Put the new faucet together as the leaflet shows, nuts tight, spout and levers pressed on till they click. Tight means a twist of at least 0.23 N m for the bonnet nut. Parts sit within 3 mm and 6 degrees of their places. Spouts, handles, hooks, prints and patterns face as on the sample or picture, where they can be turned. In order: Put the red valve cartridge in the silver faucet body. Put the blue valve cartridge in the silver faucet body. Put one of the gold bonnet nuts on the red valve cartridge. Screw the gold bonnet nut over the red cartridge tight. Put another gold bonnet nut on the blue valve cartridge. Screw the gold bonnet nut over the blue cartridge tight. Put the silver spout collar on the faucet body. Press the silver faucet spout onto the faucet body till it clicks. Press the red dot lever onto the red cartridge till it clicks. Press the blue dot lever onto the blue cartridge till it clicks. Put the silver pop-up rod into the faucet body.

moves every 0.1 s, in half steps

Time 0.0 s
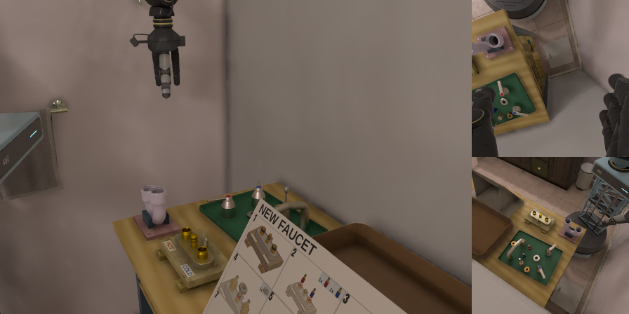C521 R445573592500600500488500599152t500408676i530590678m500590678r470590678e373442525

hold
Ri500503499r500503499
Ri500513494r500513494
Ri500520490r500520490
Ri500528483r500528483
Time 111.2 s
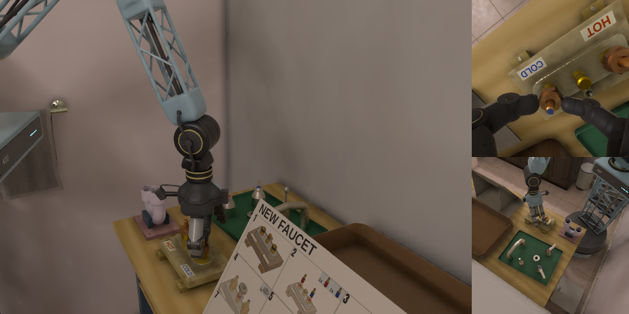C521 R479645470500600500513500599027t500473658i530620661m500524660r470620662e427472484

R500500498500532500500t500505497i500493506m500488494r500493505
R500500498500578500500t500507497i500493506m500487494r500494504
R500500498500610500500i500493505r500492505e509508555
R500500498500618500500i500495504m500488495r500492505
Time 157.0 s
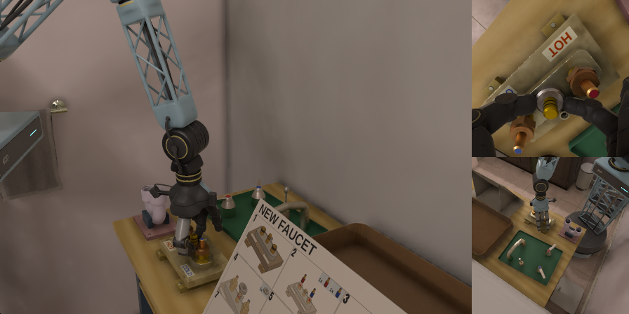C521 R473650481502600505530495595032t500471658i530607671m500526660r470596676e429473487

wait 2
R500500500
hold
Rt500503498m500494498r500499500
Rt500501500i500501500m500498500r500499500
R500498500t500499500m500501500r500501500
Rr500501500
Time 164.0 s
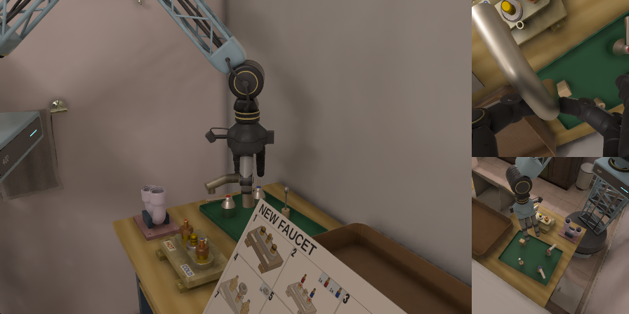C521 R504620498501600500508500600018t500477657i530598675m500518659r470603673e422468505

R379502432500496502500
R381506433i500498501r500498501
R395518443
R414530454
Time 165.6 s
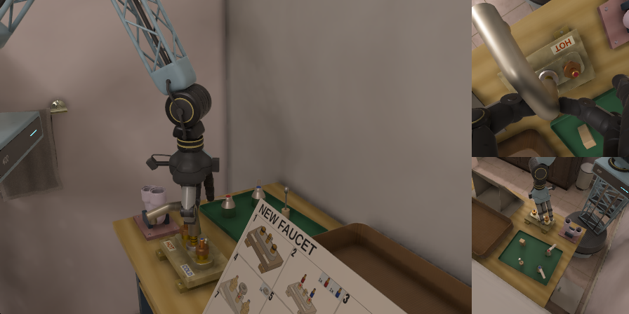C521 R474630481499600504506496600018t500477657i530594677m500518659r470601674e416461489

R500510502
R498510500
R498508498
R500510500
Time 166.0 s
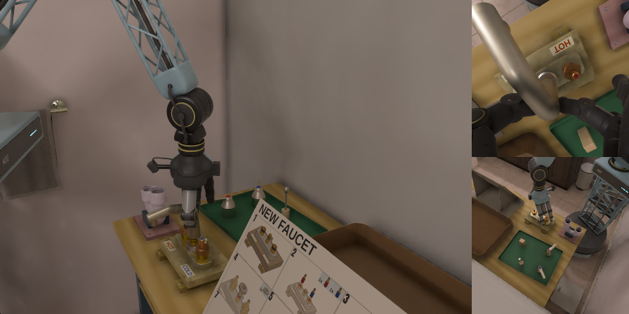C521 R473632481498600505506495600018t500477656i530594677m500518659r470601674e418462488

R500512500
R500512500
R500510500
R500510500
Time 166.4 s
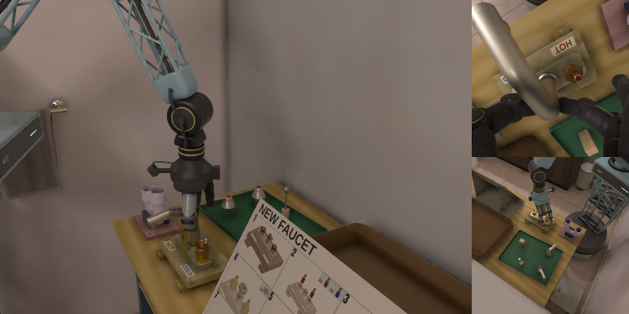C521 R473634481498600505506495600018t500477656i530594677m500518659r470601674e419464488

R500510500
R500510500
R502510500
R502510500
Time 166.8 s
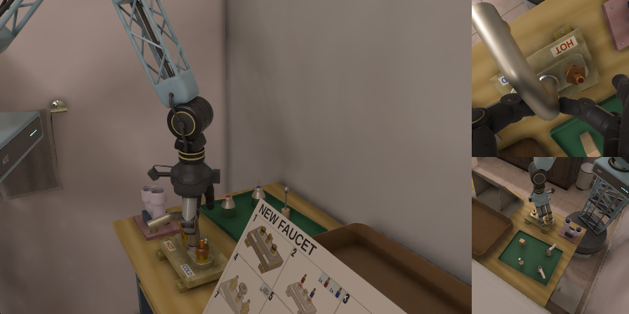C521 R474637481498600505506495600018t500477656i530594677m500519659r470601674e421465487

R500510502
R500514502
R500518500t500516493m500471481r500499500
R500522500500500500500
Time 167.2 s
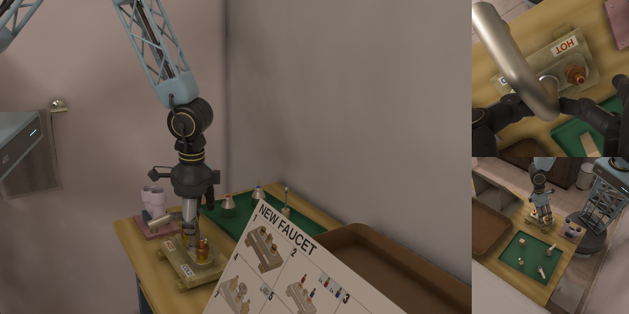C521 R473637481498600505506495600018t500478656i530594677m500519659r470600674e421466487

R500526502t500516492m500472483r500498501
R500530502r500497501
R502532502
R502500500
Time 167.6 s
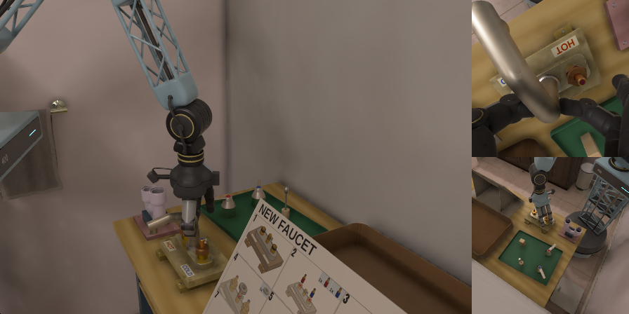C521 R473638481499600505506495600019t500477654i530594677m500520657r470597675e422466487

Rt500516495m500471486r500498501
hold
R502504502
hold
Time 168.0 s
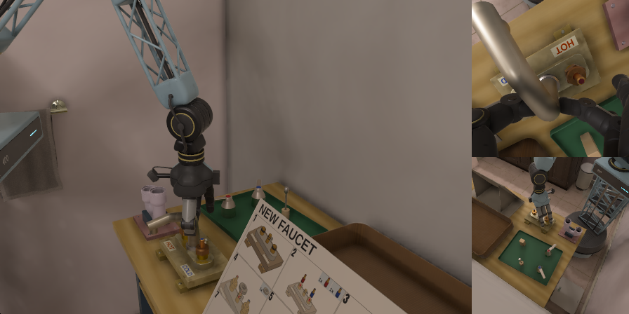C521 R473637481498600505506495600018t500478656i530594677m500519659r470595676e421466486

hold
R502502502
R502498502
R502494502t500517492m500472483
R502492502
hold
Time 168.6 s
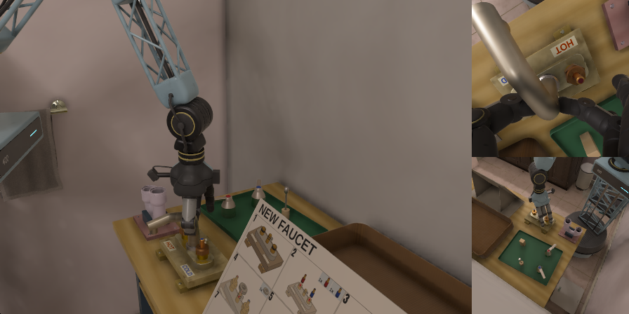C521 R473637481498600506506495600018t500477657i530594677m500518660r470595676e421465487

hold
Rt500509496m500485492
Rt500500499m500499500
R502492500t500499500m500500501
R500492500m500500499
R500490500t500500499m500500499
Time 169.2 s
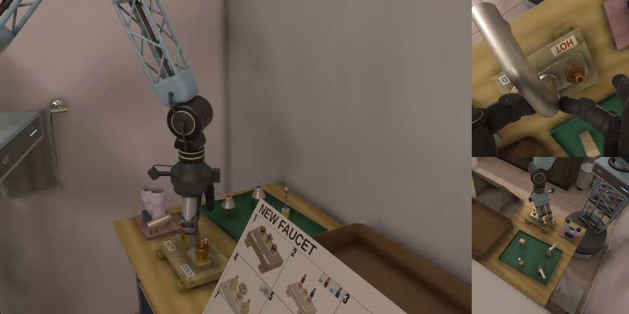C521 R474636481498600505506495600022t500475658i530594677m500520662r470595676e420465487

R500488502t500499499m500500498
Rt500495500i500502499m500504499r500502499
Rt500491501i500516491m500510499r500515492
Rt500490501i500520488r500520488
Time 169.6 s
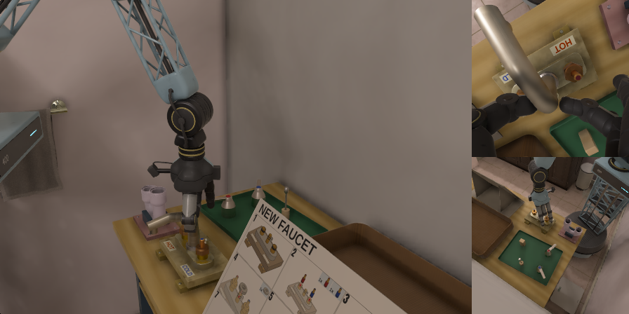C521 R474634481498600505506495600029t500471658i530598675m500524660r470599675e419464487

Rt500495500i500520488m500506500r500520487
Rt500500499i500514490r500516489
Rt500502500i500511492r500511492
Ri500507494r500507495
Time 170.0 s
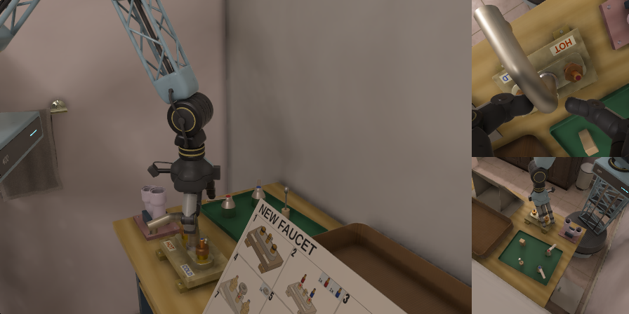C521 R474634481498600505506495600039t500467657i530620661m500529660r470622660e419464487

hold
Rt500494508m500507507r500501499
Rt500477517m500526517
Rt500454520i500501499m500547519r500502498
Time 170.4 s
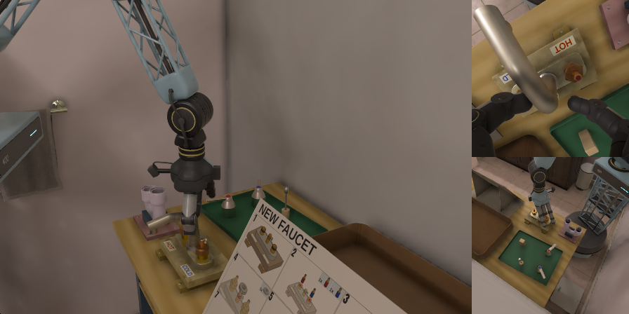C521 R474634481498600505506495600054t500461666i530624658m500538668r470623659e419464487

Rt500453512m500551510
Rt500465503
Rt500479497m500516498r500503497
Rt500489497
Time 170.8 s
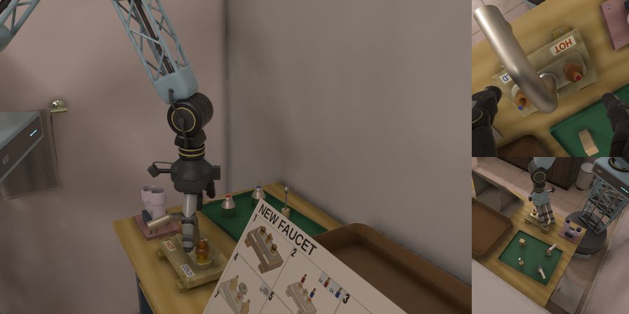C521 R474634481498600505506495600152t500413678i530625657m500588678r470622659e419464487

hold
R500498500t500499499m500498500r500502498
R500492500t500504499m500494500
R500482500t500507500m500491500
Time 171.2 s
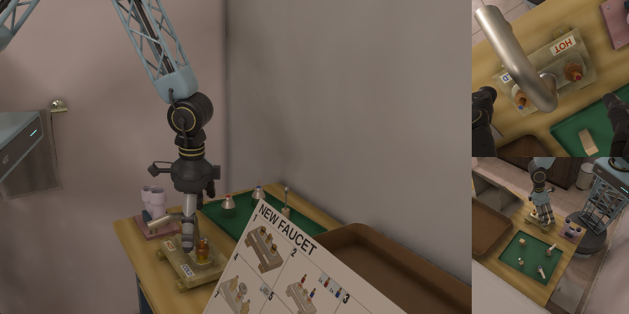C521 R474634481498600505506495600152t500410676i530625657m500587678r470621660e419464487

R498466498t500510500m500490500r500503497
R498452502t500510500m500490500
R505442515t500509500m500490500
R510442533500498500500t500507499m500490499
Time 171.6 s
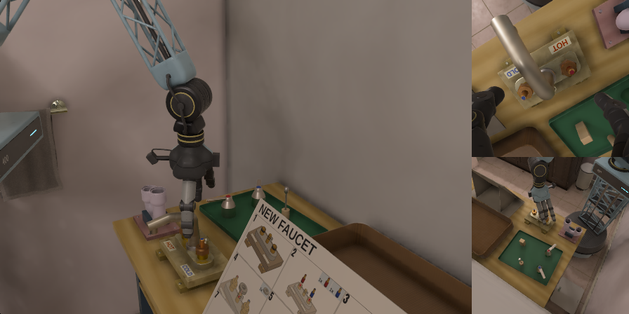C521 R474625482498600505506495600129t500422676i530625657m500574679r470621661e413458489

R519454557498494500500t500506499m500489499
R523472579498490500500t500506500m500489500
R530490592498490500500t500507500m500489500e505504556
R530498594498488498500t500508500m500489500e511510557
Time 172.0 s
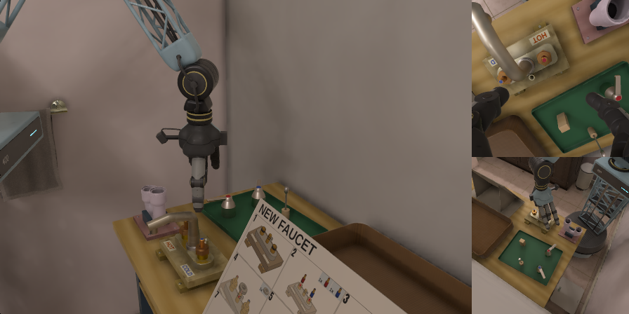C521 R479618497498600504500496600109t500429676i530625657m500561678r470621661e410456497

R528500594498488498500t500509500m500489500e512512553
R528498592498488498500t500509500m500489500e511512549
R528500592498486498500t500509500m500488500e511516549
R530502592500486498500t500509500m500488500e511518549
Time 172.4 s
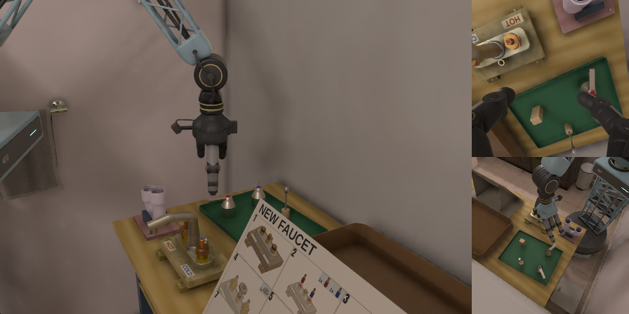C521 R485618516498600502491498600086t500438676i530625657m500548678r470621661e412459508

R530504592500486498500t500509500m500488500
R528510590500488498500t500509500m500488500
R525530585498488498500t500509500m500489500
R525548575498488498500t500510500m500495500
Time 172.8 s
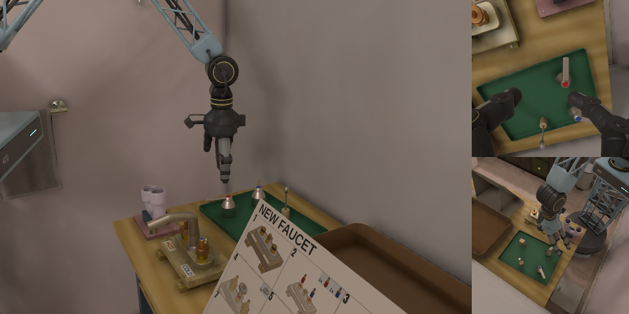C521 R490620533499600501483499599065t500447676i530625657m500535678r470621661e416464518

R519566555500490498500t500511500m500496500
R511572535500492498500t500512500
R503568518t500512499
R502556508502496498500t500508500
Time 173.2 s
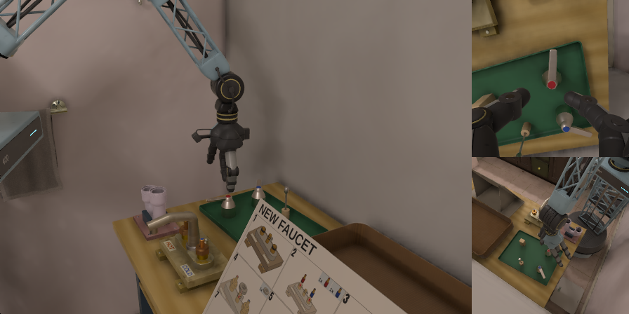C521 R493635543499600499476500597046t500460676i530625657m500530678r470621661e424474525

R500540500t500507498i500497502m500488497r500503498
R500524498t500501500i500499500m500499500r500504496
R500512500t500503500i500501499m500502501
Rt500505500i500501500m500498500r500501499
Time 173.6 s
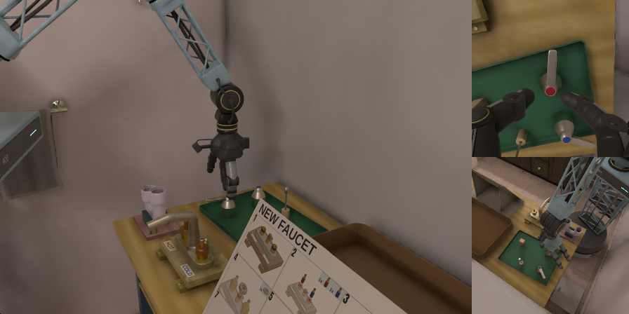C521 R493641544500600500475500597038t500465675i530623658m500527677r470623658e427478525

Rt500503500i500501499m500503500r500501499
Rm500502500
hold
Ri500505496
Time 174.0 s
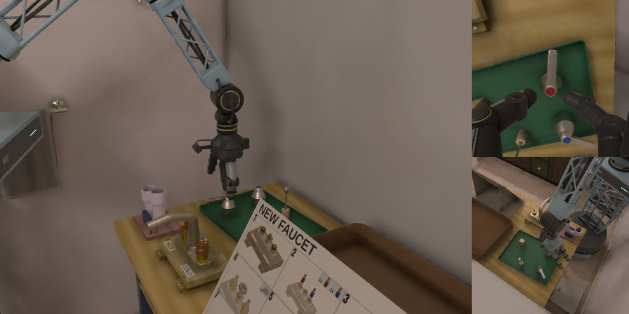C521 R493641544500600500475500597037t500468675i530620661m500528678r470624657e427478525

R500504500i500505496
R500512500
R500520500
R500526500500502500500
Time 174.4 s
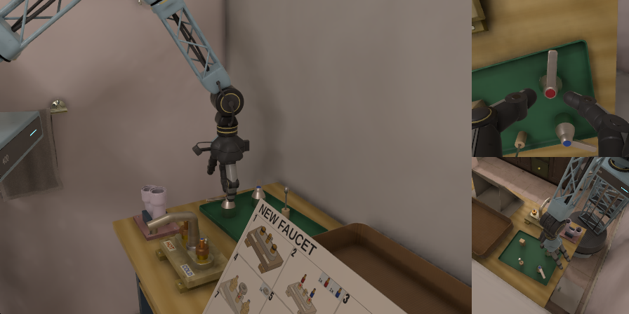C521 R493643544500600500475500597037t500468675i530624657m500529678r470624657e428479525

R500526500
R500524500
R500514500
R500506500
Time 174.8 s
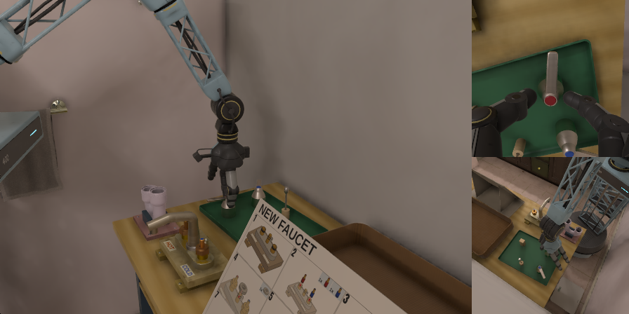C521 R493648544500600500476500597037t500468675i530625657m500529678r470624657e431483526

hold
hold
hold
Rt500503500m500497500
Rt500504500m500496500
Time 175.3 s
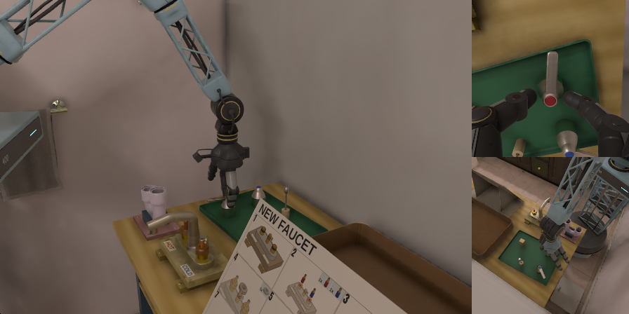C521 R493648544500600500476500597035t500469675i530625657m500528678r470624657e431483526

Rm500496500
Rt500504500m500496500
Rt500504500m500496500
Rt500504500m500496500
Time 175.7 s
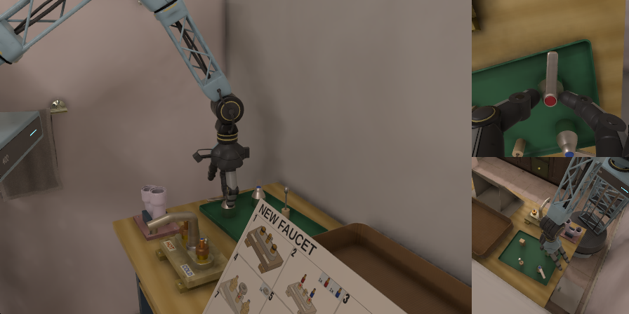C521 R493648544500600500476500597026t500474675i530625657m500523678r470624657e431483526

Rt500504500m500496500
Rt500504500m500496500
Rt500504499i500499500m500493498r500500501
Rt500515495i500496503m500476490r500495505
Rt500525489i500493506m500462480r500493506
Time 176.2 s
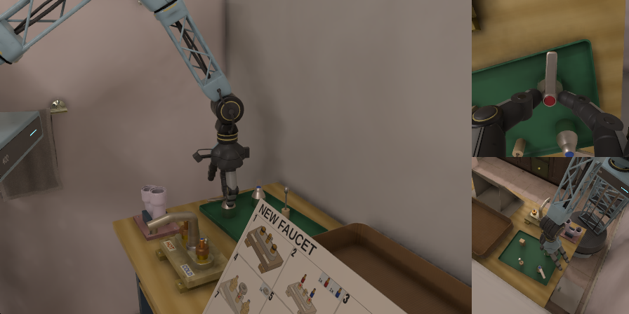C521 R493648544500600500476500597020t500476676i530623658m500520678r470624657e431483526

Rt500528487i500492506m500459477r500491508
R500492500t500529486i500492506m500458476r500491507
R500480500i500492506r500492506
R500456498500504500500t500528487i500492505r500492506e476472505
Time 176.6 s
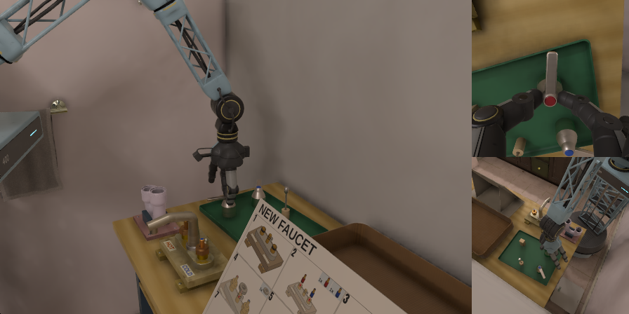C521 R493647544500600500476500597018t500478675i530615665m500519677r470614666e430482526

R497430496500514500500i500492505r500493504
R494404491500530500500i500492505
R490384480498546500500i500492505r500498501
R480386459498558502500i500492505r500494503
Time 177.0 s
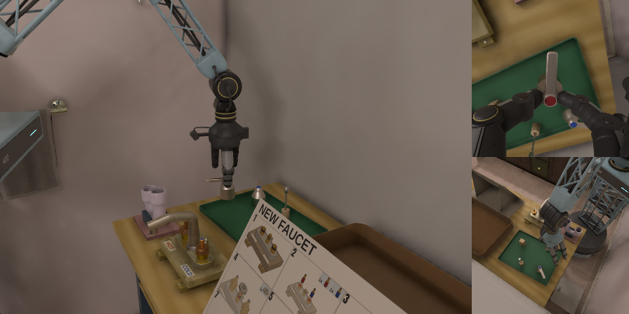C521 R493629542501600500495500600018t500478675i530604672m500519677r470606671e420470526

R468404437500566502500i500491504r500493504
R459436414500568502500
R452468401500568502500i500495502r500495502
R447490396498568502500e468472482
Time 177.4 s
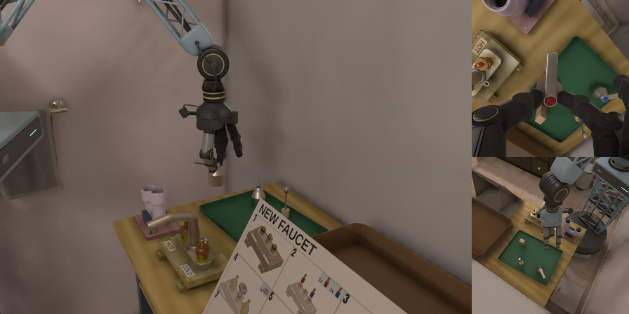C521 R484614526500600501542499591018t500478675i530595676m500519677r470599675e407458521

R444500391498568500500e472478483
R442502387498566500500r500497501e479480478
R441506383498562502500e486484470
R450522398500552502500e503496471
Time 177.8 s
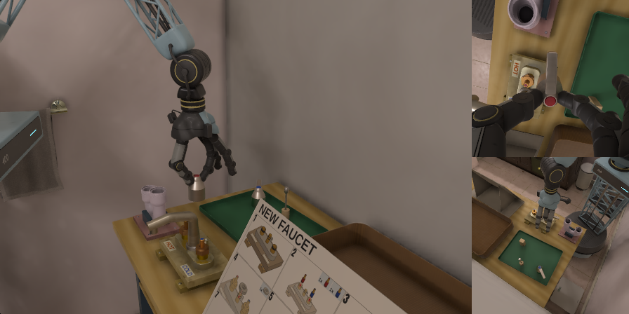C521 R473614503500600500579500561018t500478675i530594676m500519677r470595676e403453515

R463548426500536500500
R480558457498518500500
R493550483
R498530498
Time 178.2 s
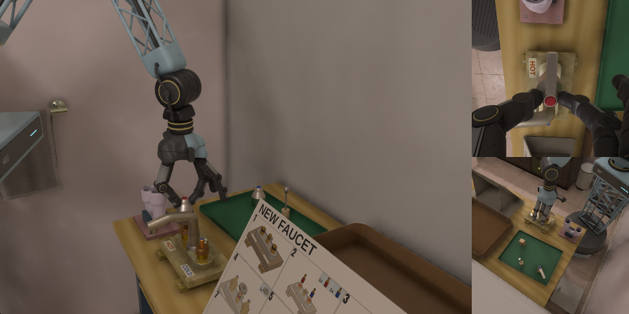C521 R467625492500600500588500547018t500478675i530594676m500519677r470595676e409457511

R498512502500500500500
hold
hold
R500500500
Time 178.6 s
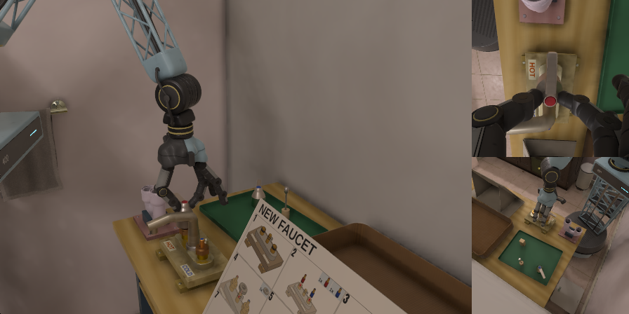C521 R467626492500600500588500547018t500478675i530594676m500519677r470595676e410458511

R500504500503500495500
R500506498505500493500
R497508496503500493500
R500510500
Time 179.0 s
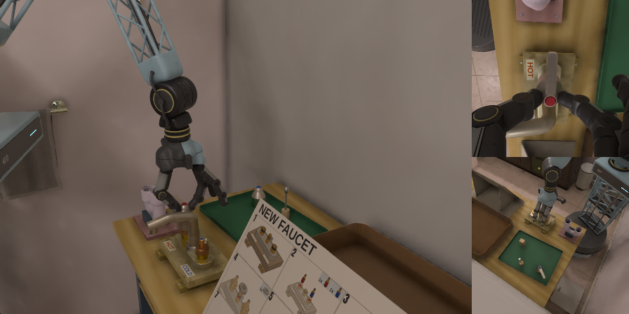C521 R467628492504600502588496547018t500478675i530594676m500519677r470595676e410457508

R501510504
R500510500
R500510498
R500512498
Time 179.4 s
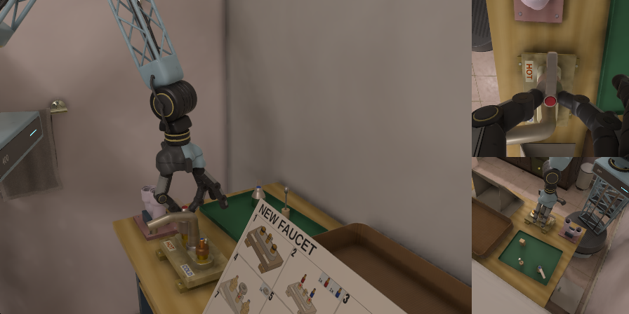C521 R467630492504600502588496547018t500478675i530594676m500519677r470595676e412459507

R500512500
R500510500
R500510500
R500510500
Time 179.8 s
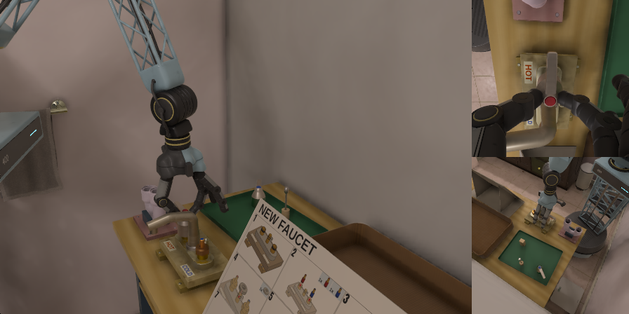C521 R467633492504600502588496547018t500478675i530594676m500519677r470595676e414460507

R500510500
R500510500
R500512500
R500512500
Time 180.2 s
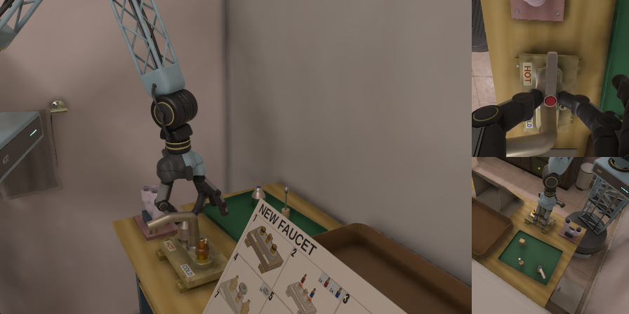C521 R467635492504600502588496547018t500478675i530594676m500519677r470595676e416462506

R500510500
R498510500
R500514500
R500520500
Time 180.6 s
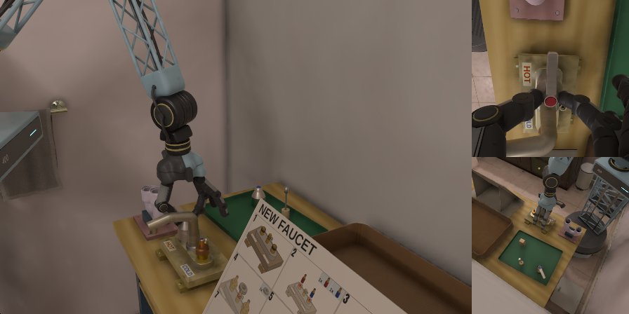C521 R467636492504600502588495547018t500478674i530594676m500520677r470595676e417462506

R498524500
R500526500
R500532500500500502500
R502500500500500500500
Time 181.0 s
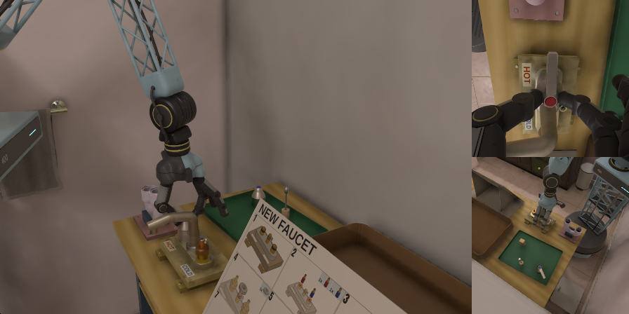C521 R467636492505600503588494547018t500479674i530594676m500520677r470595676e417462505

R502500500500500502500
hold
hold
hold
hold
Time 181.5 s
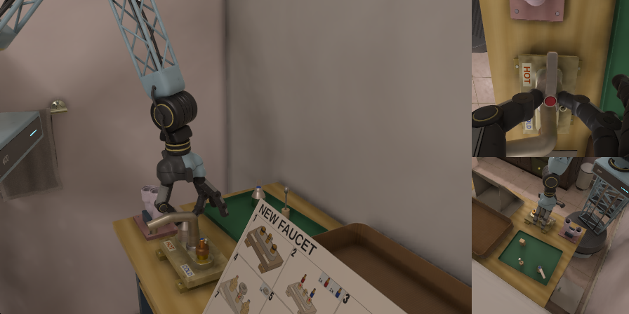C521 R467636492504600503588495547018t500478674i530594676m500519677r470595676e417462505

R500500500
R500498500
R500496500
R500494500
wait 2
Rt500514495m500477491
R500494500t500500499m500499500
R500492500t500499500m500501500
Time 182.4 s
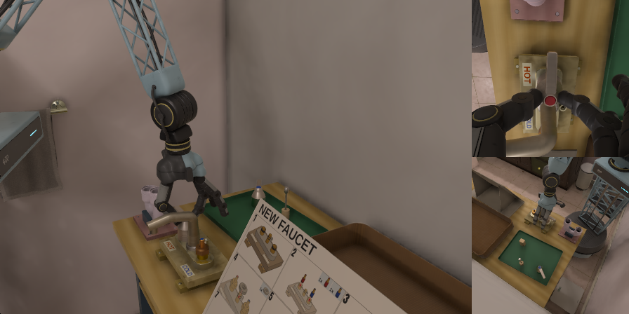C521 R467635492504600503588495547021t500476675i530594676m500521678r470595676e416462505

R500492500
R500484500t500500499m500500499
R500472502t500499500m500501500
R509456515t500495500i500502499m500505500r500502499
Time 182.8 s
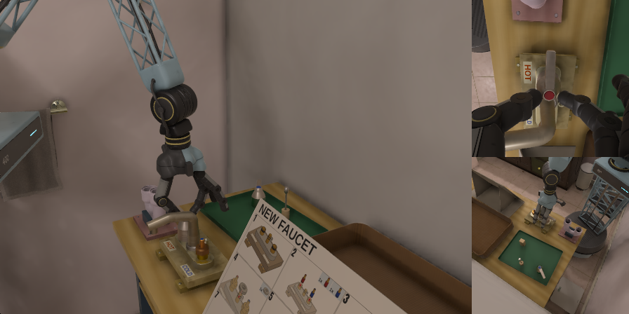C521 R468631492504600503588495547022t500476675i530594676m500521678r470595676e414460506

R523448532498502502500t500493501i500515492m500508500r500515492
R546458560498506502500i500520489m500507500r500520489
R564476588498508502500i500520488r500520488
R572490600498510502500i500517488r500516489
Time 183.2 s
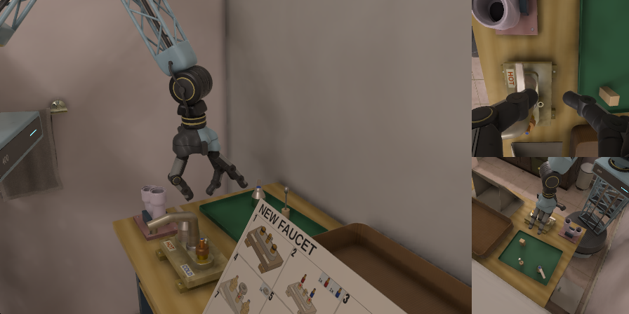C521 R478623506503600502590497543035t500470675i530615665m500529678r470615665e410458516

R575496602498510502500i500511491r500511492e517536580
R575498602498510500500i500507494e519540578
R575500602500512500500t500499500i500504497r500503497e520544572
R574500600500512500500
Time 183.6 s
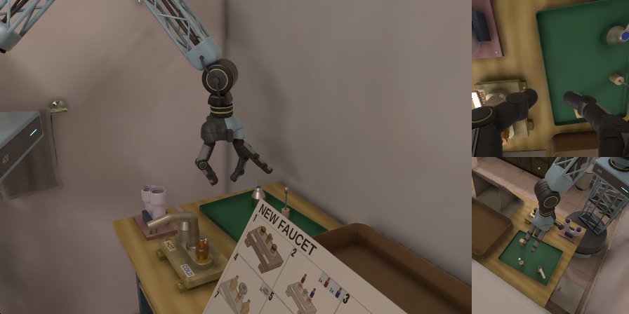C521 R493623527502600501594498535036t500469675i530625657m500529678r470622660e413467532

R574502600500512502500r500503497
R574504600500510502500r500504496
R574510600500510500500
R572526596500510500500
